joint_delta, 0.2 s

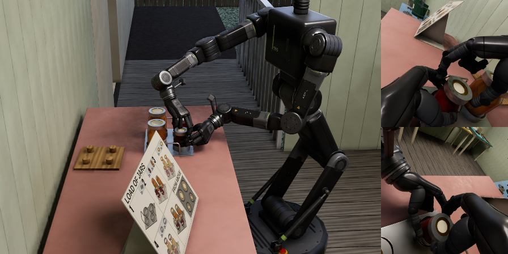R joints 71 0 -81 30 111 -76 -90, 535 22 91, -1 1 -100, -36 93 1, 66, tips 15 6 124, 23 88 125, 6 87 125, -10 40 66, -22 39 60. L joints 15 -1 -47 78 -60 -68 158, 527 25 51, 86 -29 -41, -32 -95 0, 56, tips 15 -11 124, 23 -82 125, 6 -81 125, -10 -43 56, -22 -42 51. Torso joints 393. Base. Camera 1198 1767 1026, -34 -83 -44, -93 37 1

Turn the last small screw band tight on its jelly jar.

R502497498496496496492499t500500500i500500500m500501500r500500500l500500500 L500500500499501501501485t503459489i497520497m499520495r500500500l501501501 B500500500
